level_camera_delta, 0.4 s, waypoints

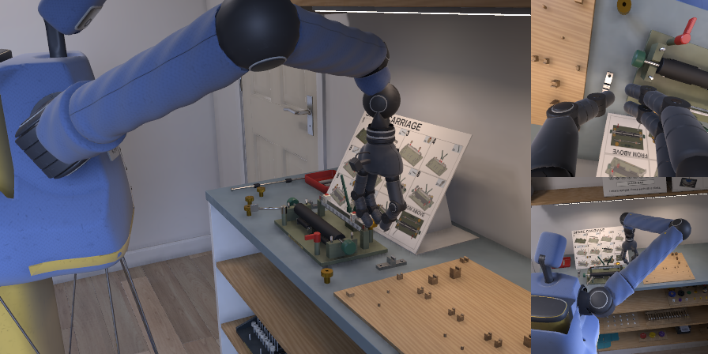R 227 489 1208, -1 100 1, -55 -1 84, 14, tips 0 -19 177, 15 18 178, -15 18 178. Base. Camera 597, -1 30 95, 100 5 0

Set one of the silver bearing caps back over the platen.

R525532480499526499501t500500500i500500501m500500501 B500500500
